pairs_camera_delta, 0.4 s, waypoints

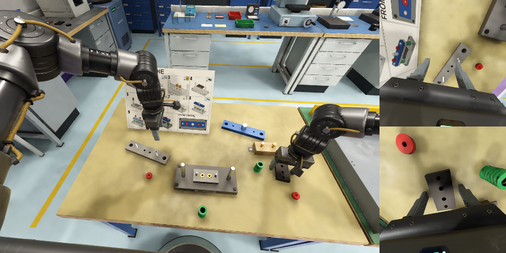R 385 178 663, -1 66 75, -97 -19 16, 74. L -131 19 671, 0 66 75, -8 75 -65, 62. Base. Camera 631, 0 -66 -75

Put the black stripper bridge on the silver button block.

R: position x=+0 y=+0 z=+1 grip=-64 | L: position x=+0 y=+0 z=+0 rotation rx=-0.1 ry=+0.0 rz=+0.0 | base forward=+0 left=+0 turn_left=+0.0
